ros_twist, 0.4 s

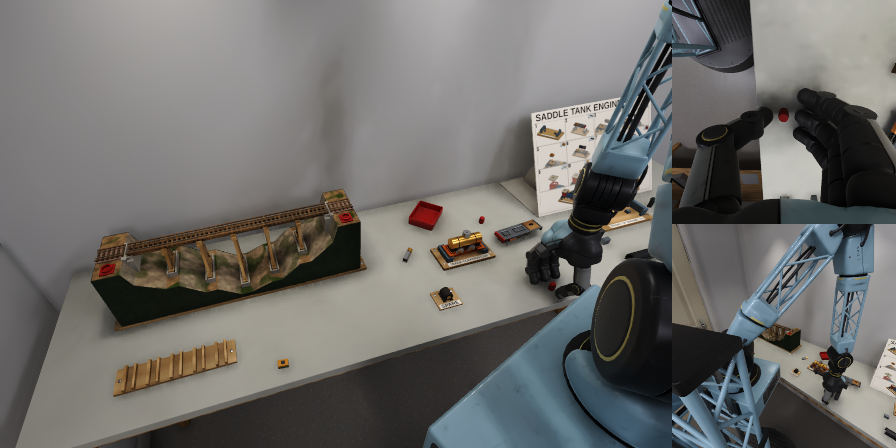R 283 -345 25, 0 0 -100, 95 -32 0, 29, tips 0 -27 176, 30 26 178, 0 25 179, -30 25 178. Camera 81 401 731, 64 -42 -65, -57 -82 -4

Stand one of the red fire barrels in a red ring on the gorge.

twist: {linear: {x: 0.000, y: 0.000, z: 0.000}, angular: {x: 0.00, y: 0.00, z: 0.00}}
gripper: {position: 0.016}
thumb: {thumb_x: 0.000, thumb_y: 0.018, thumb_z: -0.002}
index: {index_x: 0.000, index_y: 0.000, index_z: 0.000}
middle: {middle_x: 0.000, middle_y: -0.018, middle_z: -0.006}
ring: {ring_x: 0.000, ring_y: 0.000, ring_z: 0.000}
